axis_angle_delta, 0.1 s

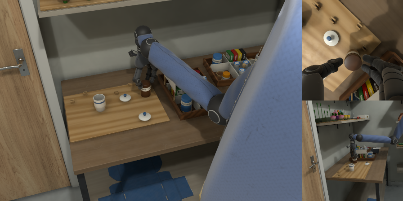R 821 -494 89, 0 0 -100, 1 -100 0, 54, tips 0 -39 176, 15 38 178, -15 37 178. Base. Camera 2 521 1021, 48 -62 -63, -80 -60 -2

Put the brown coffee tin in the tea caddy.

position: 0.0 0.1 -1.3; rotation: -0.41 -0.91 0.08 0.2; gripper: 5.4; thumb: 0.0 0.0 0.0; index: 0.0 -0.1 0.0; middle: 0.0 0.1 0.0
base: 0.0 0.0 0.0
